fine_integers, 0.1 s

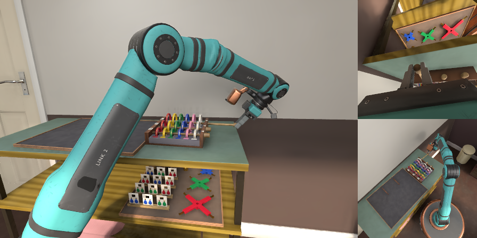R 482 -679 39, 32 54 -78, -92 39 -11, 17. Camera -341 -292 314, 95 -13 -27, -14 -99 -3
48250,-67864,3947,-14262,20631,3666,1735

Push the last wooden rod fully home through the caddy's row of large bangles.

48430,-68009,3912,-14471,20465,3721,26
